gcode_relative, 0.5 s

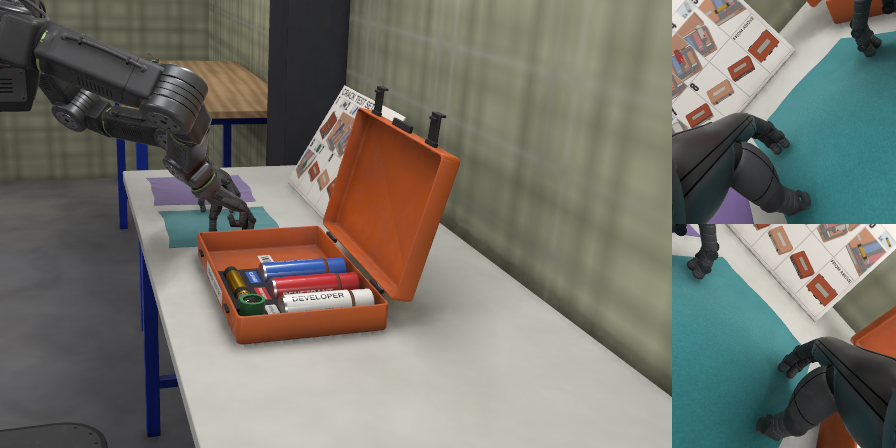R 493 -62 15, 2 0 -100, 99 12 2, 54, tips 13 6 105, 20 72 106, 5 73 105, -9 34 55, -18 32 50. L 500 123 16, 2 -1 -100, -98 18 -2, 53, tips 13 -6 105, 20 -72 105, 5 -73 105, -8 -34 56, -18 -33 50. Base. Camera 171 -1683 607, 31 89 -32, 95 -31 5

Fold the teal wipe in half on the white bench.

T1 G91 G1 X-0.1 Y0.3 Z-1.4 A0.0 B0.0 C0.0 S54.3
T2 G91 G1 X-1.1 Y0.2 Z-1.1 A0.0 B0.0 C0.0 S54.3
T2 M100 (thumb) -0.4 1.1 -0.1
